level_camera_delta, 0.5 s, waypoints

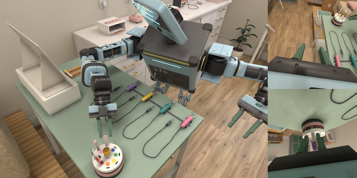R -114 591 431, 11 73 -67, 98 1 17, 27. L 381 513 394, -63 65 -43, -56 0 83, 47. Base. Camera 685, 0 63 77, 100 0 0

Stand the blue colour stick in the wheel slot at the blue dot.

R460463681503496489497 L500500500 B500500500
